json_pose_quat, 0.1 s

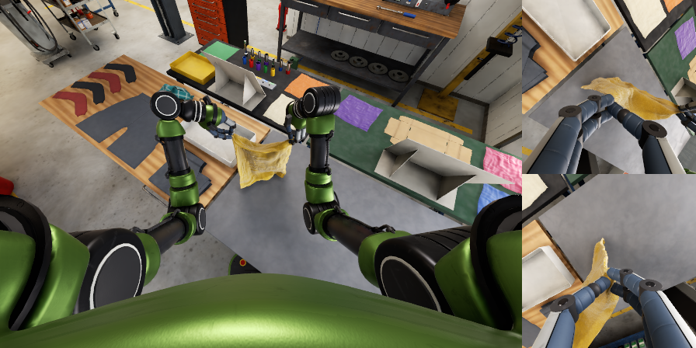R 552 -120 1203, 0 0 -100, -85 -53 0, 0, tips 0 -6 145, 12 6 147, -12 8 146. L 550 120 1231, 21 -33 -92, 13 -92 36, 0, tips 0 6 145, 12 -2 147, -12 -1 147. Base. Head 0 62. Camera 99 0 1763, 47 0 -88, 0 -100 0
{"right": {"position": [0.552, -0.120, 1.203], "rotation": [0.001, 0.875, -0.484, -0.001], "gripper": 0.000, "thumb": [0.000, -0.006, 0.145], "index": [0.012, 0.006, 0.147], "middle": [-0.012, 0.008, 0.146]}, "left": {"position": [0.550, 0.120, 1.231], "rotation": [0.178, 0.976, 0.084, 0.093], "gripper": 0.000, "thumb": [0.000, 0.006, 0.145], "index": [0.012, -0.002, 0.147], "middle": [-0.012, -0.001, 0.147]}, "base": [0.000, 0.000, 0.000], "head": [-0.001, 1.083]}

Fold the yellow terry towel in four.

{"right": {"position": [0.552, -0.121, 1.230], "thumb": [0.000, 0.018, 0.131], "index": [0.012, -0.016, 0.136], "middle": [-0.012, -0.011, 0.137]}, "left": {"position": [0.551, 0.119, 1.257], "thumb": [0.000, -0.018, 0.130], "index": [0.012, 0.018, 0.135], "middle": [-0.012, 0.020, 0.135]}, "head": [0.002, 1.083]}
